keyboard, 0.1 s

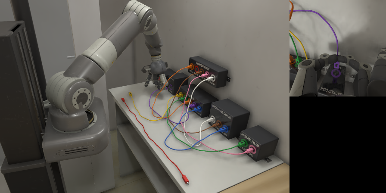R 92 605 1225, 15 98 -15, -45 20 87, 0, tips 0 -12 158, 30 124 157, 0 7 161, -30 127 155. Camera 648, 0 47 88, 100 0 0

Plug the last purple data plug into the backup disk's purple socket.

> d4 w2
